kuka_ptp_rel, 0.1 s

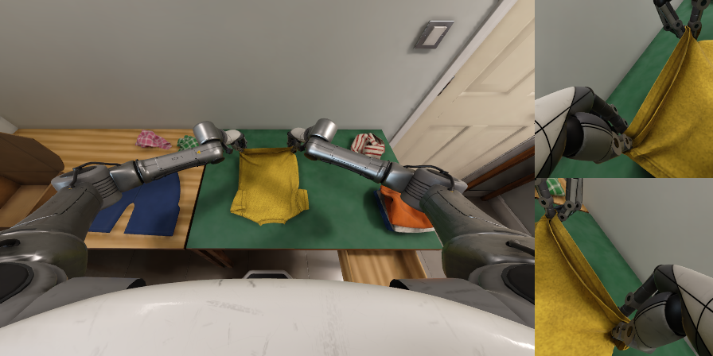R joints 44 39 -60 92 35 -46 34, 708 -117 870, 8 4 -100, 84 53 9, 0, tips 18 48 134, 28 58 137, 3 50 134, -11 49 130. L joints 45 43 -65 95 34 -43 38, 696 133 869, 7 -5 -100, -85 53 -9, 0, tips 21 -62 130, 25 -74 136, 6 -69 133, -11 -68 131. Torso joints 810. Base. Head 0 56. Camera 126 0 1496, 56 0 -83, 0 -100 0

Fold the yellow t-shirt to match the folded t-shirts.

R: PTP_REL {A1 -0.02, A2 0.02, A3 0.01, A4 0.07, A5 -0.04, A6 -0.03, A7 0.03}
L: PTP_REL {A1 -0.02, A2 0.03, A3 0.01, A4 0.07, A5 -0.04, A6 -0.02, A7 0.03}
